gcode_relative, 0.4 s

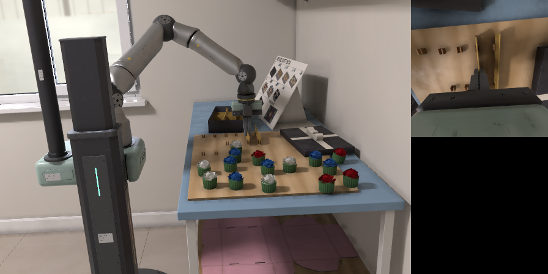R 182 -491 37, 1 0 -100, 0 -100 0, 1. Camera -1297 -344 475, 96 1 -29, -1 -100 -6

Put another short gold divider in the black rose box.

G91 G1 X0.6 Y0.1 Z17.5 A0.0 B0.0 C0.0 S0.3
